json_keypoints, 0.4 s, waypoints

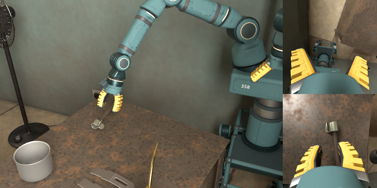R 498 -631 65, 40 -12 -91, 3 -99 15, 41. L 516 -28 303, 0 0 -100, 0 -100 0, 87. Camera 1405 -89 750, -79 -34 -51, -39 92 -2
{"right": {"points": [449.8, -616.4, 173.6, 497.0, -601.0, 60.1, 498.9, -661.8, 69.3]}, "left": {"points": [516.4, -27.5, 422.9, 516.5, -81.0, 302.9, 516.5, 26.0, 302.9]}}

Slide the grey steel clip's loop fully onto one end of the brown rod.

{"right": {"points": [454.9, -657.1, 152.0, 481.5, -632.1, 34.8, 481.8, -683.7, 35.2]}, "left": {"points": [516.5, -27.4, 422.9, 516.5, -80.9, 302.9, 516.5, 26.1, 302.9]}}
